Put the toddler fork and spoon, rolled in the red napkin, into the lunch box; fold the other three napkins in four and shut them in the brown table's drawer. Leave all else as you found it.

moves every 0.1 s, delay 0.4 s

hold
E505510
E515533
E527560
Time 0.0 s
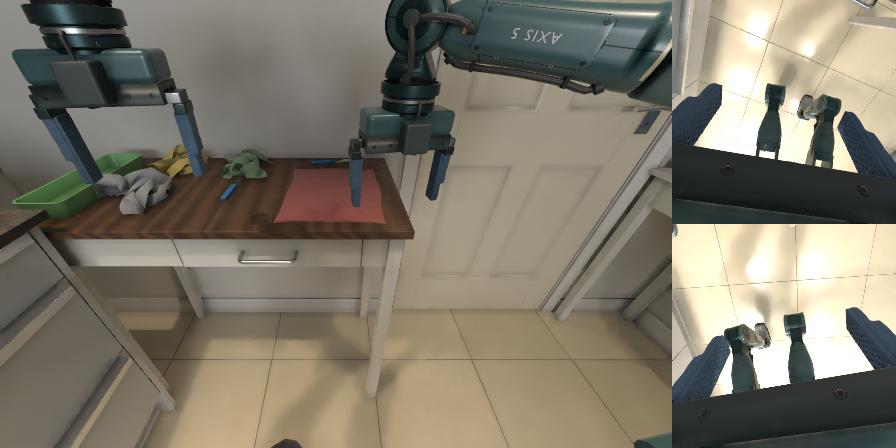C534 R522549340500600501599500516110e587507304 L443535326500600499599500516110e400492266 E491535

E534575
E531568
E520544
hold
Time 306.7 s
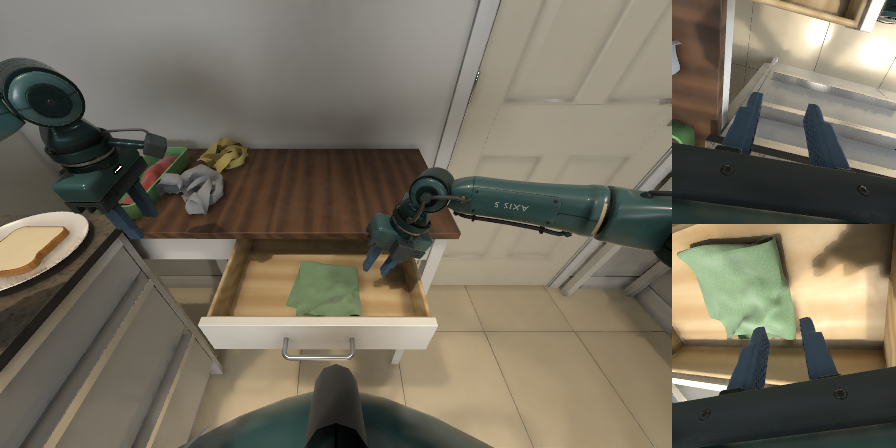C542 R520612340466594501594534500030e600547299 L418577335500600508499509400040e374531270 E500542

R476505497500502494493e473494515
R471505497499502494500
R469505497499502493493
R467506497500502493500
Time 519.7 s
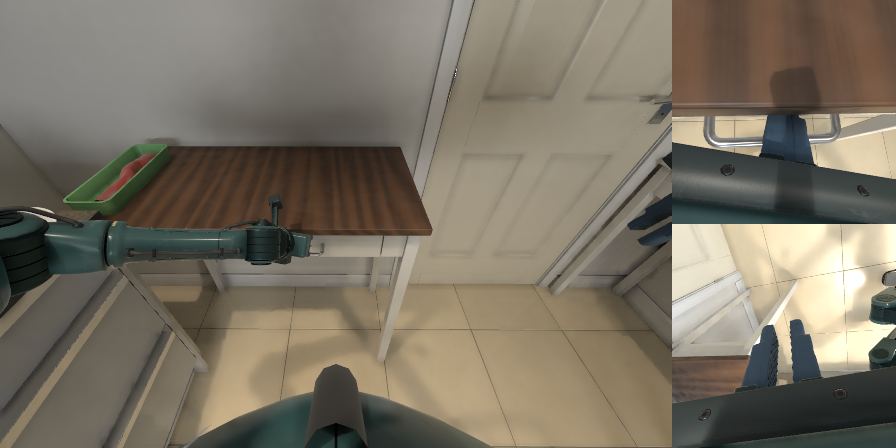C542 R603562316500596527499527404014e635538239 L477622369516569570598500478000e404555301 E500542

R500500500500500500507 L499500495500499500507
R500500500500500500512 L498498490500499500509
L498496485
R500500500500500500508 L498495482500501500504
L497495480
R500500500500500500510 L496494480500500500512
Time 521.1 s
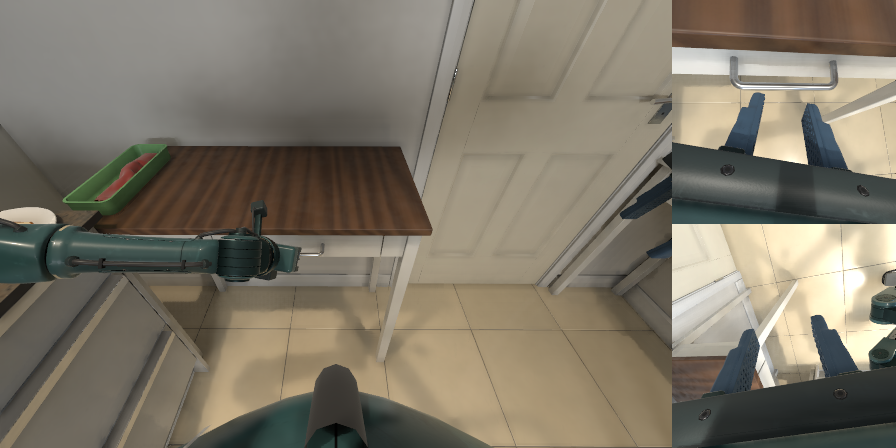C542 R603562316500596527499527404050e635538239 L472614352514574566598500479037e395550296 E500542

L486473478493499502500
R500500500500500500511 L485473479493499502516
L486474480493500502500e487481485
R500500500500500500511 L487475481492500501515
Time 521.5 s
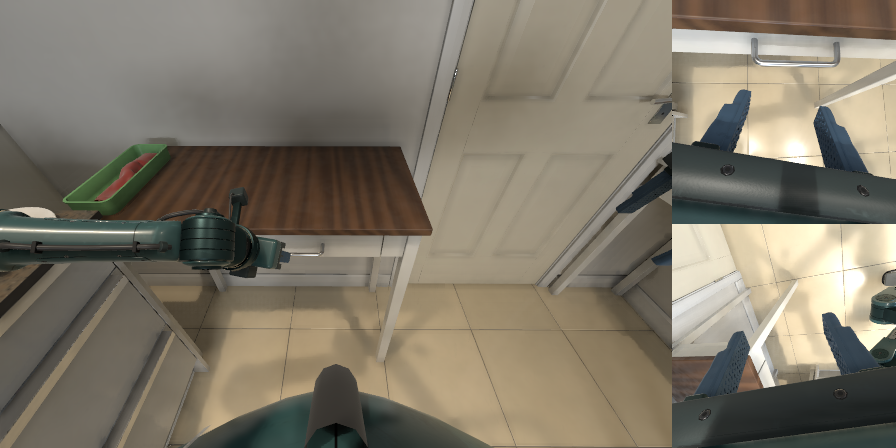C542 R603562316500596527499527404070e635538239 L466603342513580558598500478060e388543290 E500542

L489478483492500501500
R500500500500500500511 L490481485493500502516
L492485488493500502500
L494489490494500501500
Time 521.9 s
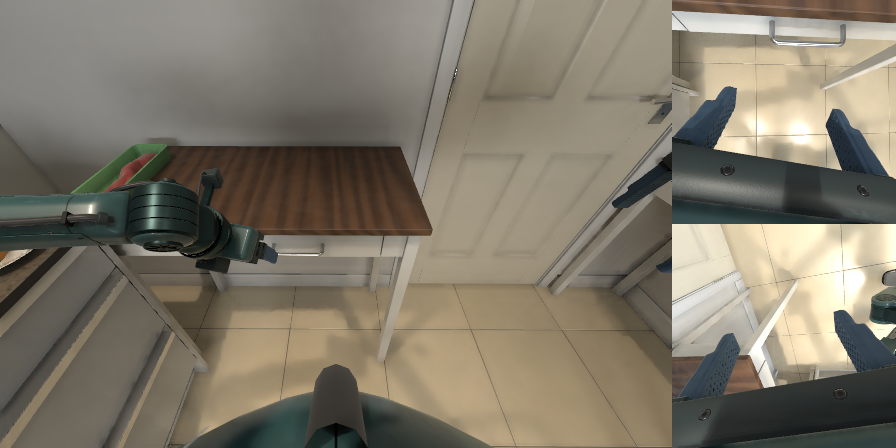C542 R603562316500596527499526404090e635538239 L459592332510586550598500479085e382536284 E500542

L496494495496499501500
hold
L500500500
hold
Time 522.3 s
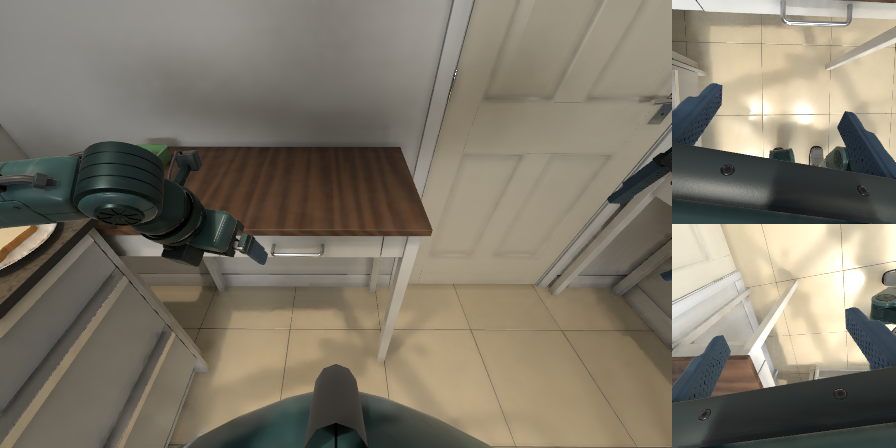C542 R603562316500596527499527404110e635538239 L455584325509591540598500479110e379531279 E500542

hold
hold
hold
hold
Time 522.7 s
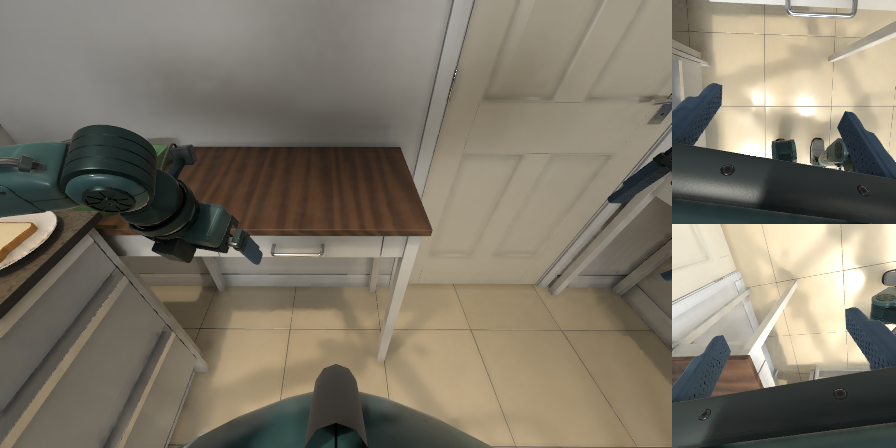C542 R603562316500596527499527404110e635538239 L454582324507593537598500479110e379530279 E500542

hold
hold
hold
hold
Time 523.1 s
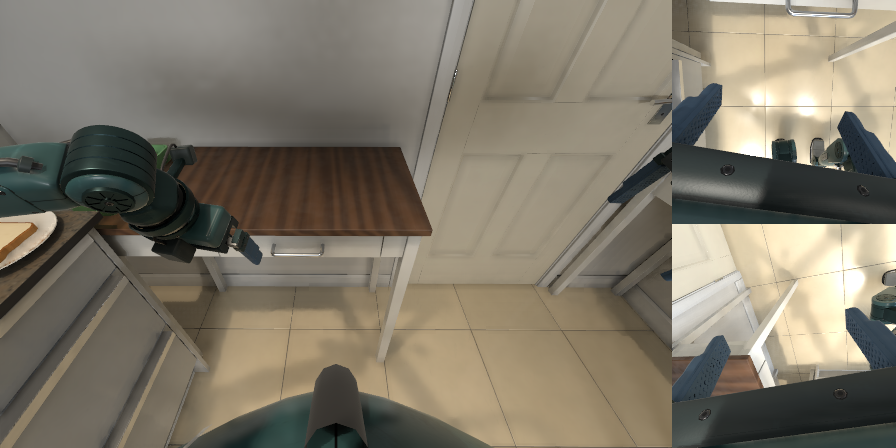C542 R603562316500596527499527404110e635538239 L454582324507593537598500479110e379530279 E500542

hold
hold
hold
hold
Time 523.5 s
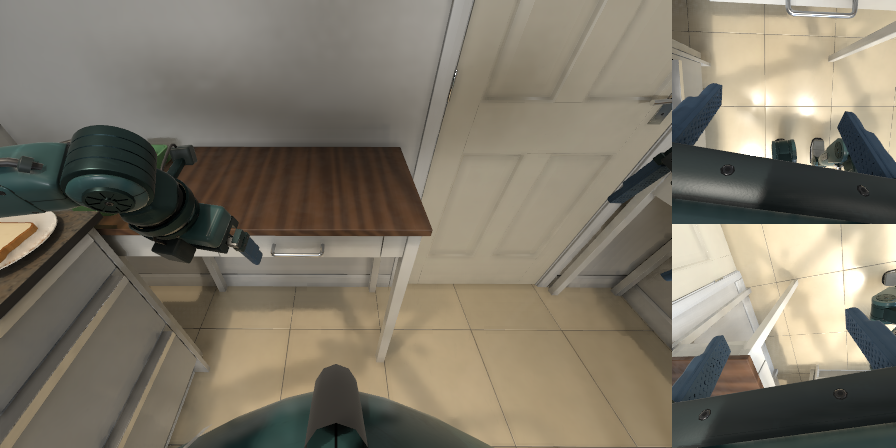C542 R603562316500596527499527404110e635538239 L454582324507593537598500479110e379530279 E500542

done
